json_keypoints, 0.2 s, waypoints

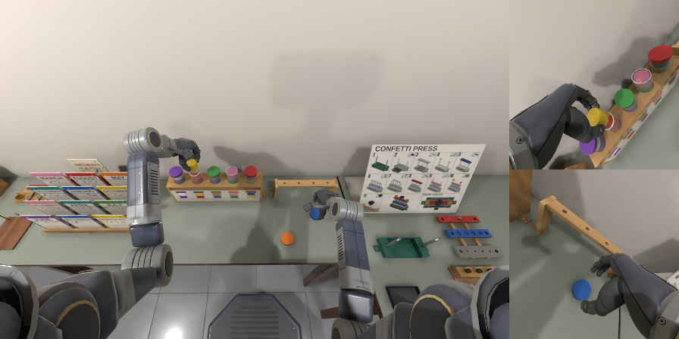R 478 -258 858, 0 0 -100, 100 -7 0, 61, tips 15 9 124, 24 85 125, 6 84 125, -10 40 66, -21 39 59. L 573 230 1027, 0 0 -100, -94 33 0, 31, tips 16 -22 124, 23 -67 125, 6 -68 125, -10 -43 56, -22 -42 51. Base. Head 0 52. Camera 109 0 1588, 61 0 -79, 0 -100 0
{"right": {"points": [477.6, -257.3, 978.0, 437.3, -254.8, 858.0, 517.8, -260.5, 858.0], "thumb": [15.2, 8.9, 124.5], "index": [24.1, 85.0, 125.3], "middle": [6.0, 84.2, 124.8], "ring": [-10.0, 40.1, 66.0], "little": [-21.4, 39.0, 59.3]}, "left": {"points": [573.5, 229.8, 1147.1, 549.3, 238.5, 1027.2, 597.2, 221.7, 1027.1], "thumb": [15.6, -22.0, 124.4], "index": [23.4, -67.4, 125.1], "middle": [5.6, -68.0, 125.4], "ring": [-9.9, -43.1, 55.8], "little": [-21.8, -41.6, 51.1]}, "base": [0.0, 0.0, 0.000], "head": [0.001, 0.908]}

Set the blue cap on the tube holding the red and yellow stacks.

{"right": {"points": [478.0, -257.3, 959.9, 437.4, -254.7, 840.0, 518.2, -260.4, 839.9], "thumb": [15.4, 9.0, 124.4], "index": [24.1, 85.1, 125.3], "middle": [5.9, 83.6, 124.9], "ring": [-10.1, 40.0, 66.0], "little": [-21.1, 39.0, 59.4]}, "left": {"points": [573.5, 229.2, 1137.0, 556.2, 235.5, 1017.1, 590.2, 223.6, 1017.0], "thumb": [16.5, -36.4, 121.4], "index": [22.7, -61.9, 124.0], "middle": [5.6, -61.0, 123.4], "ring": [-10.3, -42.7, 55.8], "little": [-21.2, -40.8, 51.8]}, "head": [0.000, 0.906]}
